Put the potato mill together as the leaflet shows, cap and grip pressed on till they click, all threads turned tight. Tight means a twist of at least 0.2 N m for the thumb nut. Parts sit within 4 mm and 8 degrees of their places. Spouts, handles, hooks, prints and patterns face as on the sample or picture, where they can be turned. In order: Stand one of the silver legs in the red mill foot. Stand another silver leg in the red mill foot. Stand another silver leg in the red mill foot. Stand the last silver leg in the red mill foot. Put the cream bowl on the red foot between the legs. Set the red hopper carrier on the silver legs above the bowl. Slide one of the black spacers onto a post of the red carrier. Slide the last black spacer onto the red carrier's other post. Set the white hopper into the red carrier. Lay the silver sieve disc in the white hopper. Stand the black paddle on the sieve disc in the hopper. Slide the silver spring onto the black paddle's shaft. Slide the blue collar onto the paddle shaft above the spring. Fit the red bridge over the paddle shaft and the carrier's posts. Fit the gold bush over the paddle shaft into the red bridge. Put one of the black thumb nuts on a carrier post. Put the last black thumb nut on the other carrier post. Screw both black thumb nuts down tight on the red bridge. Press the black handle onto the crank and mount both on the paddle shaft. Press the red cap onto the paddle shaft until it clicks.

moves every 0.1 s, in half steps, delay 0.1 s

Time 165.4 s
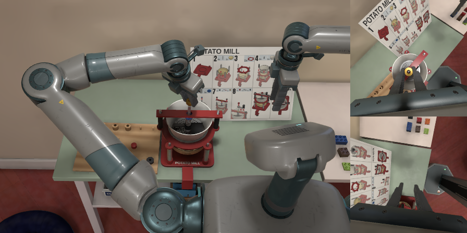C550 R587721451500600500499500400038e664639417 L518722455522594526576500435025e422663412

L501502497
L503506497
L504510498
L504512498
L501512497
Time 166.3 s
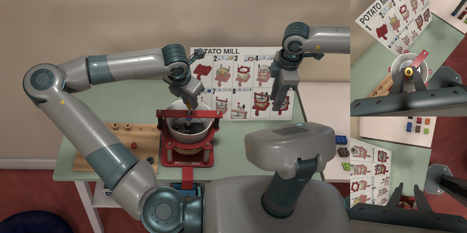C550 R587721451500600500499500400038e664639417 L518726455522594526576500435025e422665413

L501510497
L501510497
L501512497
L501512497
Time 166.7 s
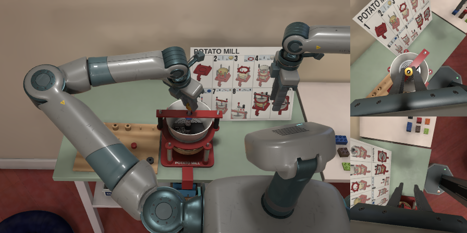C550 R587721451500600500499500400038e664639417 L518728455522594526576500435025e422666413

L502512499
L502510499
L501510497
L501510497
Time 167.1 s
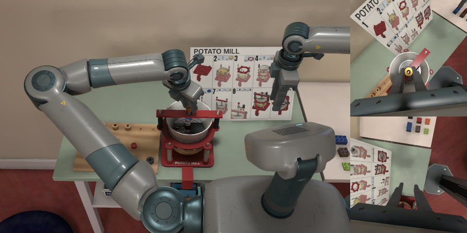C550 R587721451500600500499500400038e664639417 L518731455522594526576500435025e422668413

L501512497
L501512497
L501512497
L501512497e501502502
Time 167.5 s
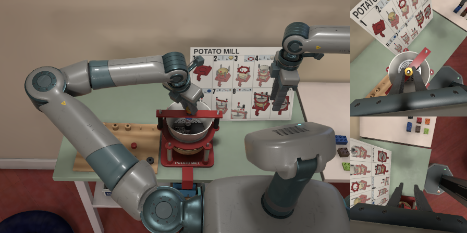C550 R587721451500600500499500400038e664639417 L518733455522594526576500435025e422669414

L501512497
L503510497
L504508498
hold
